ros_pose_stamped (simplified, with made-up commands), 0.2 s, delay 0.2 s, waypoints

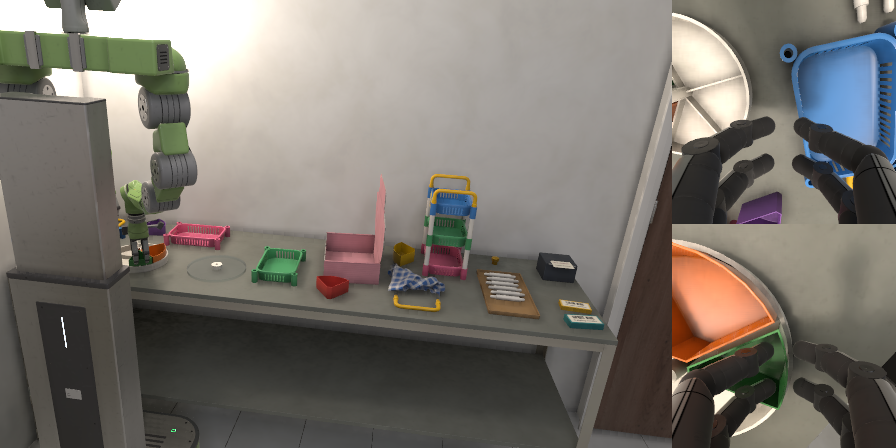R 365 63 814, 2 0 -100, -83 -55 -2, 15, tips 18 -16 147, 18 15 147, -18 16 146, -18 -16 146. L 510 273 903, 0 0 -100, 25 97 0, 15, tips 18 15 147, 18 -16 146, -18 -16 146, -18 16 146. Base. Camera -1258 -826 1635, 93 10 -35, 13 -99 5
right_pose: {position: {x: 0.3646, y: 0.0630, z: 0.8144}, orientation: {x: -0.880, y: 0.474, z: -0.010, w: 0.005}}
right_gripper: {position: 0.0150}
right_thumb: {thumb_x: 0.0183, thumb_y: -0.0156, thumb_z: 0.1465}
right_index: {index_x: 0.0184, index_y: 0.0154, index_z: 0.1465}
right_middle: {middle_x: -0.0184, middle_y: 0.0156, middle_z: 0.1463}
right_ring: {ring_x: -0.0184, ring_y: -0.0157, ring_z: 0.1464}
left_pose: {position: {x: 0.5098, y: 0.2728, z: 0.9030}, orientation: {x: 0.127, y: 0.992, z: -0.001, w: 0.001}}
left_gripper: {position: 0.0151}
left_thumb: {thumb_x: 0.0184, thumb_y: 0.0155, thumb_z: 0.1468}
left_index: {index_x: 0.0184, index_y: -0.0156, index_z: 0.1464}
left_middle: {middle_x: -0.0184, middle_y: -0.0161, middle_z: 0.1463}
left_ring: {ring_x: -0.0184, ring_y: 0.0156, ring_z: 0.1462}
base: {forward: 0.0000, left: 0.0000, turn_left: 0.000}

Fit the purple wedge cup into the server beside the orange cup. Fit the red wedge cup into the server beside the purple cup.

right_pose: {position: {x: 0.3665, y: 0.0577, z: 0.8492}, orientation: {x: -0.880, y: 0.474, z: -0.010, w: 0.005}}
right_gripper: {position: 0.0151}
right_thumb: {thumb_x: 0.0183, thumb_y: -0.0157, thumb_z: 0.1465}
right_middle: {middle_x: -0.0184, middle_y: 0.0159, middle_z: 0.1463}
right_ring: {ring_x: -0.0184, ring_y: -0.0160, ring_z: 0.1464}
left_pose: {position: {x: 0.5097, y: 0.2727, z: 0.9033}, orientation: {x: 0.130, y: 0.992, z: -0.002, w: -0.002}}
left_gripper: {position: 0.0153}
left_thumb: {thumb_x: 0.0184, thumb_y: 0.0164, thumb_z: 0.1464}
left_index: {index_x: 0.0184, index_y: -0.0157, index_z: 0.1464}
left_middle: {middle_x: -0.0184, middle_y: -0.0165, middle_z: 0.1465}
left_ring: {ring_x: -0.0184, ring_y: 0.0155, ring_z: 0.1463}
base: {forward: -0.0005, left: 0.0006, turn_left: 0.000}
